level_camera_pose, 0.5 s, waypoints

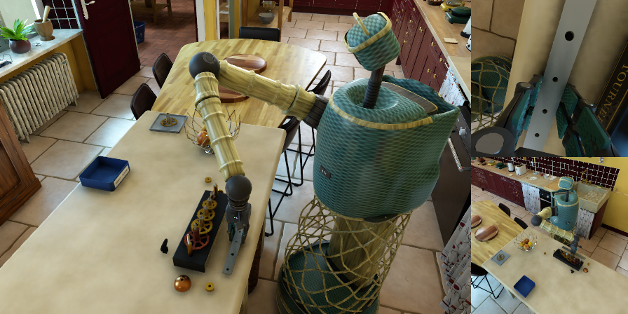R 8 1008 842, 0 100 -1, -97 0 25, 32. Base. Camera 1037, 0 61 79, 100 0 0
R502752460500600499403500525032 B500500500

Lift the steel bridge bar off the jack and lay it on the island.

R502754461500600499403500525000
